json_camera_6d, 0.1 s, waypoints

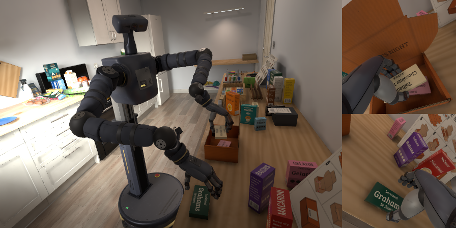R 104 250 629, 10 93 37, 96 1 -28, 82, tips 15 -2 125, 21 95 126, 4 95 125, -13 96 122, -27 95 107. L 236 76 892, 9 97 22, -97 4 25, 48, tips 16 -15 125, 21 -78 125, 4 -78 125, -12 -77 122, -27 -75 109. Base. Camera 1401, -10 -92 -38
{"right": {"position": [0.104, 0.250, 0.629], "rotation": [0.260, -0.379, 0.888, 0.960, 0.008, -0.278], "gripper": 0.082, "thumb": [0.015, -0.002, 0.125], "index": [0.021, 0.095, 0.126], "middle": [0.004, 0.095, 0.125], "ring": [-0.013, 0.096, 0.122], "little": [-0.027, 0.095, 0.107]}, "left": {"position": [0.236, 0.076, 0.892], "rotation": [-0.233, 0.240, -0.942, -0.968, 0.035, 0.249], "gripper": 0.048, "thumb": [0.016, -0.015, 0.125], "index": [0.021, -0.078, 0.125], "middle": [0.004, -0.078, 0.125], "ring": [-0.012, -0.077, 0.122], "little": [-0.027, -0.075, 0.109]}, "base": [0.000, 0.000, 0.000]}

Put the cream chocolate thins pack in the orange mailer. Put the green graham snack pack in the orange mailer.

{"right": {"position": [0.105, 0.259, 0.634], "rotation": [0.260, -0.378, 0.888, 0.961, 0.008, -0.278], "gripper": 0.081, "thumb": [0.015, -0.002, 0.125], "index": [0.021, 0.095, 0.126], "middle": [0.004, 0.095, 0.125], "ring": [-0.013, 0.096, 0.122], "little": [-0.028, 0.097, 0.106]}, "left": {"position": [0.241, 0.091, 0.896], "rotation": [-0.235, 0.248, -0.940, -0.968, 0.029, 0.250], "gripper": 0.033, "thumb": [0.015, -0.024, 0.124], "index": [0.021, -0.075, 0.125], "middle": [0.004, -0.075, 0.125], "ring": [-0.013, -0.077, 0.122], "little": [-0.027, -0.075, 0.109]}, "base": [0.000, 0.000, -0.001]}
